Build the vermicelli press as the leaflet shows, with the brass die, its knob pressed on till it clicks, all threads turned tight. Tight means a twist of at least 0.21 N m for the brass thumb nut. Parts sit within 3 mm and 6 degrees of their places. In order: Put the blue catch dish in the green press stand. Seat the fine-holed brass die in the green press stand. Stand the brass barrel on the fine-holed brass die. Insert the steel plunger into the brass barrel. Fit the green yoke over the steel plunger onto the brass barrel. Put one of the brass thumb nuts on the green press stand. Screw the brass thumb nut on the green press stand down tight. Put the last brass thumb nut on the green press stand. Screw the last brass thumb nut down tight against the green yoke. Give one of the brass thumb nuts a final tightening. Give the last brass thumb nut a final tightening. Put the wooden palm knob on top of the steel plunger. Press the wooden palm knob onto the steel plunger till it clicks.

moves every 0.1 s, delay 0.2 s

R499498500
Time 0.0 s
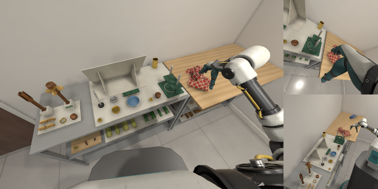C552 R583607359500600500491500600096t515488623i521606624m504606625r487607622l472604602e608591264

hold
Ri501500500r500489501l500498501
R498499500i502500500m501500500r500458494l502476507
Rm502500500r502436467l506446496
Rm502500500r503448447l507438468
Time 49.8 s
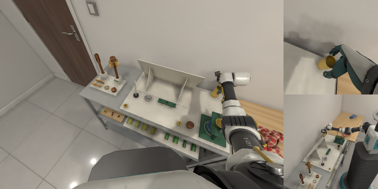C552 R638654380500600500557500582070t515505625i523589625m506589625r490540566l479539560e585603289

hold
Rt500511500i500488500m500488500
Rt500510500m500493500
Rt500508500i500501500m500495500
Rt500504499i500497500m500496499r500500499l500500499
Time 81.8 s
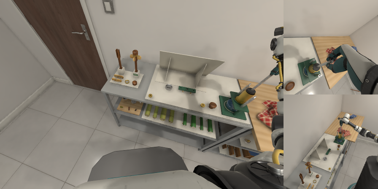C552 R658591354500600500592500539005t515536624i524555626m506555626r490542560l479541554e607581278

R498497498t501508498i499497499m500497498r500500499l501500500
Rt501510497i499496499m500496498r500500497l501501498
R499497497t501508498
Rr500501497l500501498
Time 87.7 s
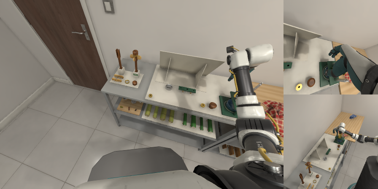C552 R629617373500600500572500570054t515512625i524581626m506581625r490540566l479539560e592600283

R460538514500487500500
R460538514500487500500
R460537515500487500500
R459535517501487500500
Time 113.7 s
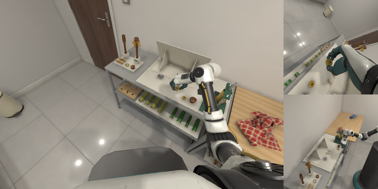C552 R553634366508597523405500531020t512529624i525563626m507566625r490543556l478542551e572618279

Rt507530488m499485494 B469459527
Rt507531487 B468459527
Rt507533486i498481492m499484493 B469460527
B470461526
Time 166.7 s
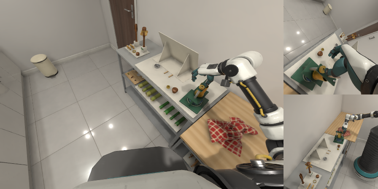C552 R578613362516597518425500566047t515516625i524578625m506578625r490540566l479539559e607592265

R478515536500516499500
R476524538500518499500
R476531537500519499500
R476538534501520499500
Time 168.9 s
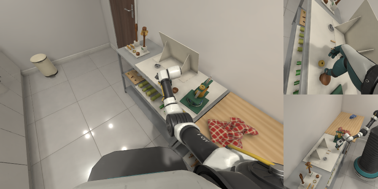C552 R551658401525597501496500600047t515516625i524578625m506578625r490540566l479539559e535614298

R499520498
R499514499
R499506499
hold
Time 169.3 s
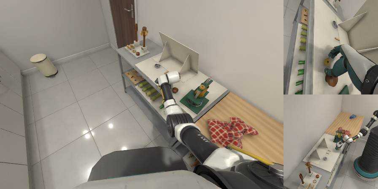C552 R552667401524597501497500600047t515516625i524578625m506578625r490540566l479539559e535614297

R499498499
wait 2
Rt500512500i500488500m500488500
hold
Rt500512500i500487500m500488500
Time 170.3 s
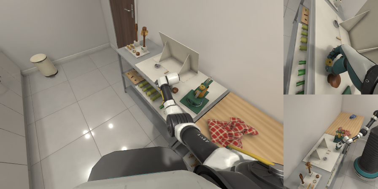C552 R551670401524597501497500600026t515526625i524567626m506566626r490540566l479539559e535614297

Rt504531487r500500497
R499494499t504531487i498481494m499484494r500500497l501501498
R499487499l501501498
R501475499500499499500t502530487r500500497l501501498
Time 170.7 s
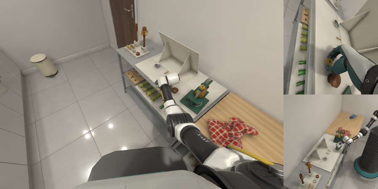C552 R551670401524597501497500600021t515530624i524566625m506565624r490540563l479539557e535614297

R504464498500497499500i496482494m500484493r500500497l500500498
R513455497500493500500
R524452496500488500500r500501497l500500498
R534453494500483500500
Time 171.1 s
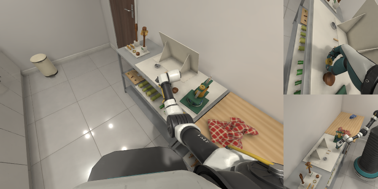C552 R552662401524597501495500600020t516530624i525565625m505565625r490540560l479540554e536615297

R539456491500481500500
R542456488500480500500r499501499l500501499
R542457486500480500500
R542458484500481500500
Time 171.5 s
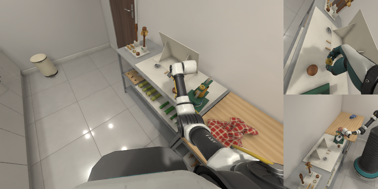C552 R564644399524597507474500597021t516530624i525566625m505565625r490541557l479540552e549614296

R541460481500482501500r500502499l500501499
R542463478500482501500
R544466473500482500500
R542475470499485500500
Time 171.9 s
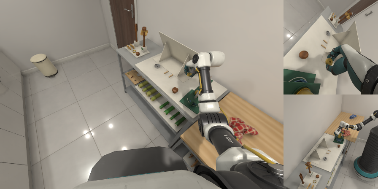C552 R581628393521597513450500586021t516530624i525566625m505565625r490542556l478542551e570609294

R540483467499487500500
R533491469500490501500
R523496476500493501500
R512499485
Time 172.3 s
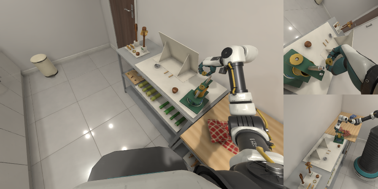C552 R597618382518597517432500573021t516530624i525566625m505565625r490543556l478542551e591599285

hold
R499498498500500500500
hold
R499499499
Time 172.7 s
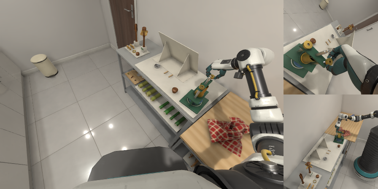C552 R604617375516597518427500569021t516530624i525566625m505565625r490543556l478542551e600594278

hold
hold
R499499499499500502500
R500501499498500503500t501530487
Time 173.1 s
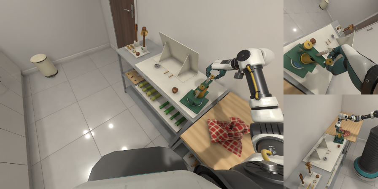C552 R604618375516597518427500568021t516530624i525566625m505565625r490543556l478542551e601594277

R500502500497500505500
R500503500497500505500
R499503500498500504500
R499504499
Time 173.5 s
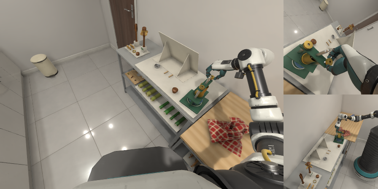C552 R604619375512598515427498569021t515530624i524565625m505565625r490543556l478542551e600594279

R499504498
R499504498500502500500
R499501499500511500500
R499500499500522500500
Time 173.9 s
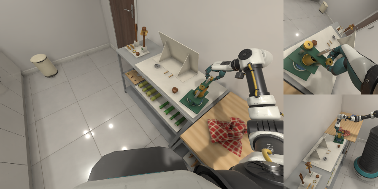C552 R604621375509599514427497569021t514530624i524565625m505565625r490543556l478542551e599594280

R499500499500534499500
R499500499499542499500
R499500500500546500500
R499500500500546500500t504530488i496481493
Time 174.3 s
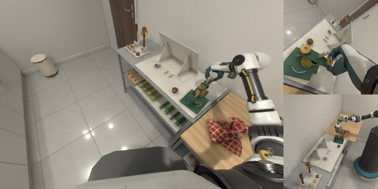C552 R604622375512599511448497585021t514530623i525565625m505565625r490543556l478542551e600597275

R499499499500532500500
R500499499500515499500
R500499498500504499500
hold
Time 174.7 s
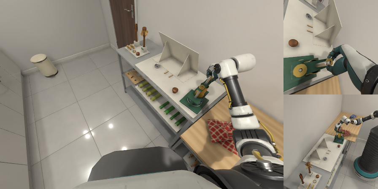C552 R604622375515599503502497600021t514530624i524565625m505565625r490543556l478542551e592606277

hold
R501500498t502518495i499489497m500491497
R500500499t500502500i500499500m500499500
R500500500499500499500t500498500i500502500m500502500
R500500501499500498500t500497500i499504500m500504500
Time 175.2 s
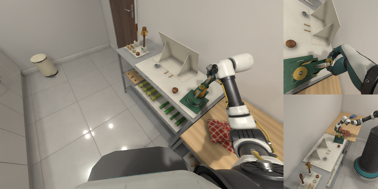C552 R604622375516599503505497600021t514529624i524566625m505565625r490543556l478542551e591607277

R500501504499500497500t500491500i499509500m500509500r500499502l500499501
R499500508499500496500t500479499i500520499m500518500r500498504l500499502
R498499510498500495500t500478499i500515500m501515500r500497505l501498506
R497499509498501494500t500488500i500508500r500499506l501499503
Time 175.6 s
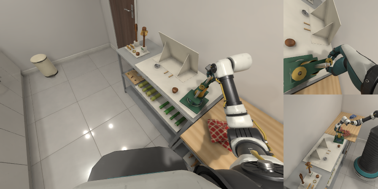C552 R604622376518598501505498600031t515524624i523570626m505570625r490543556l478542551e588607279

R497499505t500499500l501498505
Rr500501503l500499504
Rr500500502l500499503
Rr500500502l500500502
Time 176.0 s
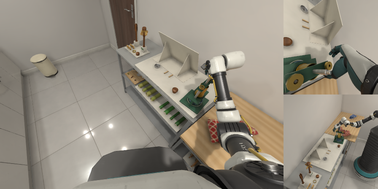C552 R604623379524597499506500600063t515506624i523585626m506584625r490541563l479540556e582609285

hold
Rr500499501
hold
R498497499
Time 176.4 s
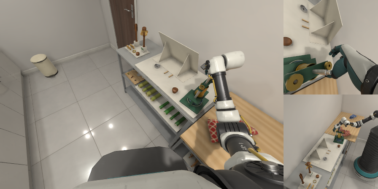C552 R604623380524597499506500600061t514509624i523584626m506584625r490541565l478539559e581609285

hold
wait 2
R494498503
R491498508
R490498511t501501501
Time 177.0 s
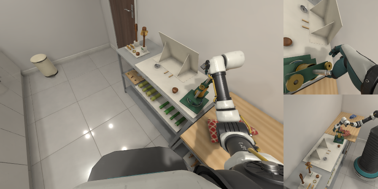C552 R604622380524597499506500600061t515509624i523584626m506584625r490540566l478539560e581609285

R493498511
R496498511t501507501
R499498511t501510501
R503499510t499513501
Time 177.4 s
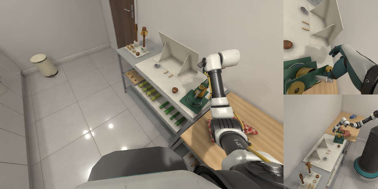C552 R601622383524597499506500600068t515502624i523584626m506584625r490540566l478539560e577609289

R506499509t497514500
R510499506t494513500
R512499503t491510499
R514499499500499499500t489507499
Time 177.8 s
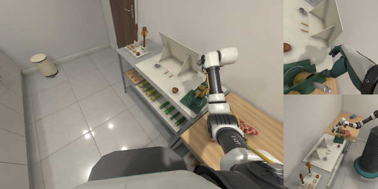C552 R602622387524597499506500600062t522507625i523584626m506584625r490540566l478539560e575607293

R512499495t489500499
R510498491t491495500
R507499488t494491500
R503499487t497488500
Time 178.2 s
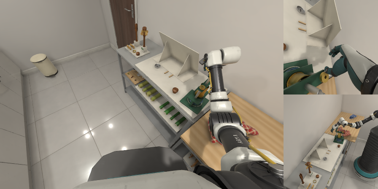C552 R606622388524597499506500600048t515522624i523584626m506584625r490540566l478539560e576606293

R499499487t500485501
R495499488t503485501
R493499490t506486501
R490499493t509490500
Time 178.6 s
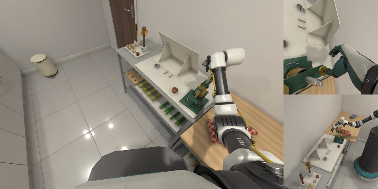C552 R607622384525597499505500600052t507517623i523584626m506584625r490540566l478539560e579606289

R489499496t510494500
R489499499t509500500
R491499502t507503501
R492498504t504505501
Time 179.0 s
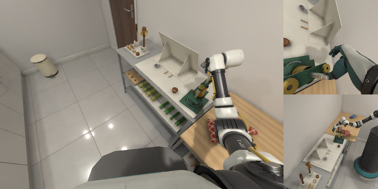C552 R604622382525597499505500600068t512501624i523584626m506584625r490540566l478539560e579608288

R494498506t503507501
R497498507t500509500
R499498508t499510500
R501498508t497512500
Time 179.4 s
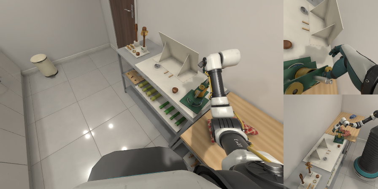C552 R602622384524597498506500600069t519501624i523584626m506584625r490540566l478539560e577609290

R505498508t495513500
R508498506t493513500
R511499503t490511500
R512499499t488508500
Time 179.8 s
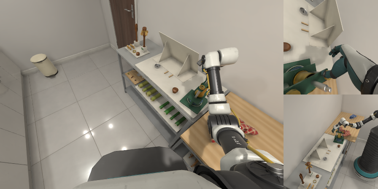C552 R602622387524597499506500600063t523506624i523584626m506584625r490540566l478539560e575607293

R512499495t486503500
R510499491t488496500
R507499489t490491500
R504499488t494486500
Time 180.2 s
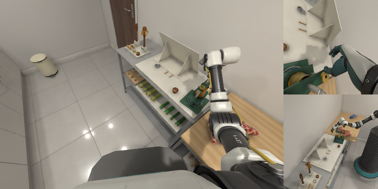C552 R605622388524597499506500600047t518523624i523584626m506584625r490540566l478539560e577606293

R500499488t498483500
R496499489t502483500
R493499490t505485501
R491499493t509489501
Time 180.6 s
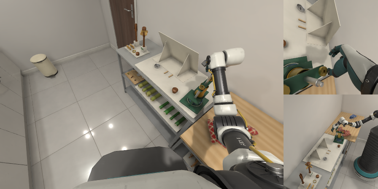C552 R607622385525597499506500600052t506517623i523584626m506584625r490540566l478539560e579607290

R490499495t511493501
R491499499t509499501
R491499501t507503501
R492498504t504506500
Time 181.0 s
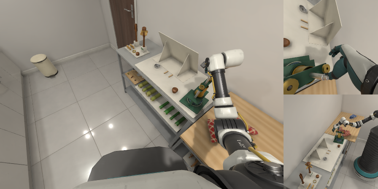C552 R604622382524597499505500600069t511501624i523584626m506584625r490540566l478539560e579608288

R494498506t503508500
R497498507t501509500
R499498508t499510500
R502498508t497512500
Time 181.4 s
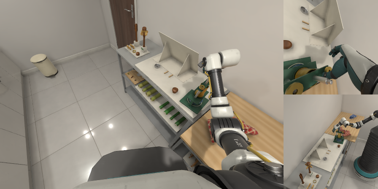C552 R602623384524597498506500600069t518501624i523584626m506584625r490540566l478539560e577609290

R505498508t495513500
R508498506t493513500
R511498502t490510500
R512498499t488507500
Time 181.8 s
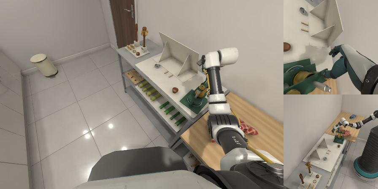C552 R602622387524597499506500600063t523506624i523584626m506584625r490540566l478539560e575607293

R512499495t487502500
R510499492t487496500
R507499489t490490500
R504499488t494486500
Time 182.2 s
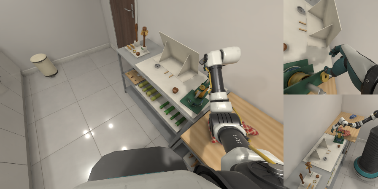C552 R605622388524597499506500600047t517522624i523584626m506584625r490540566l478539560e577606293

R500499488t498484501
R496499489t503484501
R493499490t506486501
R491499488t509490500
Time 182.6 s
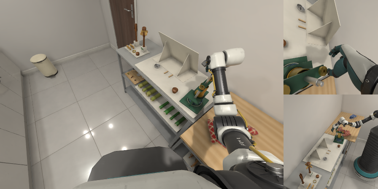C552 R607622384525597499506500600053t506516623i523584626m506584625r490540566l478539560e579607290

R490499486t510495500
R494499489t508500500
Rt503505500
Rt500507501
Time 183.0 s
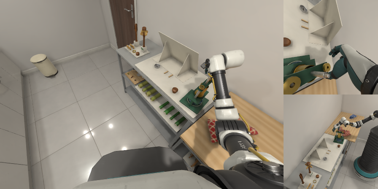C552 R604622380524597499505500600067t513502624i523584626m506584625r490540566l478539560e581609286

hold
hold
hold
R495498505
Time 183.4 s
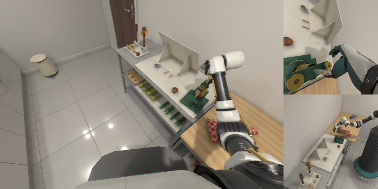C552 R604623379524597499506500600062t515508625i523584626m506584625r490540566l478539560e581609285

R492498510
R491498512
R493498511t501505500
R496498510t501509500
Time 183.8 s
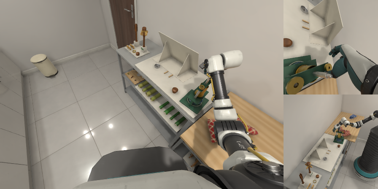C552 R603623382524597498506500600065t514505625i523584626m506584625r490540566l478539560e579609287

R499498510t501512500
R502498510t499515500
R506498509t497516500
R509498506t494516499
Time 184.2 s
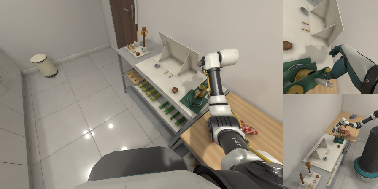C552 R601623385524597498506500600070t518500624i523584626m506584625r490540566l478539560e575608292

R511499502t490513499
R512499499t488508499
R511498495t489501500
R508498492t491495500
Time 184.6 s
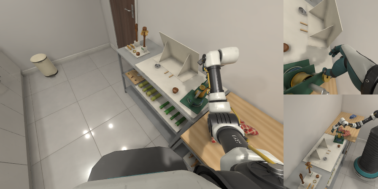C552 R604623388524597498506500600052t521518623i523584626m506584625r490540566l478539560e576606293

R505498490t494491501
R502499490500499500500t498488501
R500499489t501485501
R496500489t504484501
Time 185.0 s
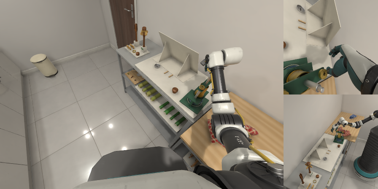C552 R606622386524597499506500600047t509522623i523584626m506584625r490540566l478539560e578606291

R494499489t507484501
R491499486t509487501
R489499485500501500500t512493501
R492499489t509498500
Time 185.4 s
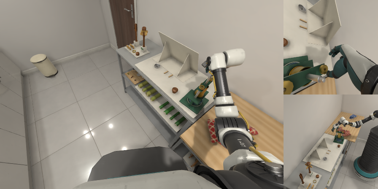C552 R606622383524597499505500600061t506509624i523584626m506584625r490540566l478539560e580607288

Rt502505500
Rt498507500
hold
hold
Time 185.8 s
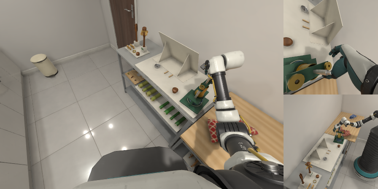C552 R604622379524597499506500600067t518503624i523584626m506584625r490540566l478539560e581609285

hold
Rt500501500
R499497498
hold
hold
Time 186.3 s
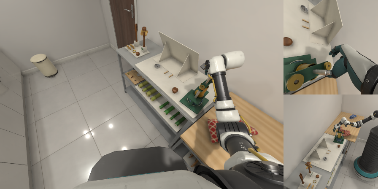C552 R604622379524597499506500600061t515509624i523584626m506584625r490540566l478539560e581609285

hold
R496499504
R492499510
R492498512
R493498511
